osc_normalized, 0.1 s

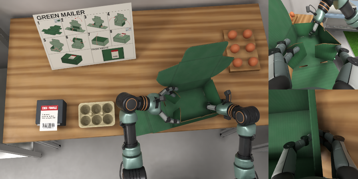R 584 -126 27, 45 32 -83, 16 -95 -28, 5, tips 0 -7 142, 12 15 146, -12 15 146. L 562 60 148, -1 -87 -50, -100 1 0, 111, tips 0 71 142, 12 -69 146, -12 -46 146. Base. Camera 296 260 1322, 29 -3 -96, -9 -100 0

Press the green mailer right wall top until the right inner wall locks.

[0.000, 0.000, 0.000, 0.000, 0.000, 0.000, 1.00, 0.000, -0.006, 0.003, 0.000, -0.005, -0.008, 0.000, 0.000, 0.000, 0.015, -0.053, -0.002, -0.014, -0.006, 0.006, -0.54, 0.000, 0.008, 0.001, 0.000, 0.000, 0.000, 0.000, 0.012, 0.000, 0.000, 0.000, 0.000]
